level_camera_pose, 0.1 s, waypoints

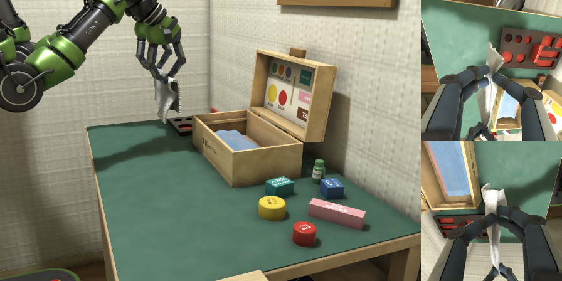R -109 190 1017, 10 99 4, -94 10 -33, 0, tips 0 0 140, 12 16 145, -12 17 145. L -165 190 1173, 10 99 3, 93 -10 34, 2, tips 0 8 141, 12 -12 144, -12 -10 144. Base. Camera 397, 0 34 94, 100 0 0
R473548504510599504406510467000t500500500i500500500m500500500 L459548543510599503593490534002t500500500i500500500m500500500 B500500500

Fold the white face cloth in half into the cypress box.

Rt500520487i500481492m500477491 L459548543509600503593490535000t500479488i500520491m500518491 B500430501
